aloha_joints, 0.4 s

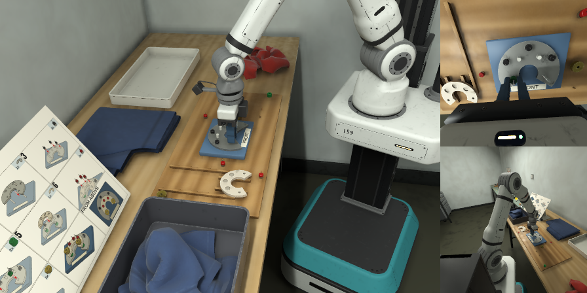R joints 41 26 118 0 36 29, 401 -300 53, -1 0 -100, -94 -34 1, 15. Torso joints 445. Base. Camera 1149 189 721, -64 -46 -62, -54 84 -6
[0.720, 0.460, 2.066, -0.008, 0.621, 0.506, 0.13, 0.445, 0.000, 0.000, 0.000]

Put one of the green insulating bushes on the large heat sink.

[0.720, 0.465, 2.067, -0.008, 0.614, 0.506, 0.27, 0.445, 0.000, 0.000, -0.001]
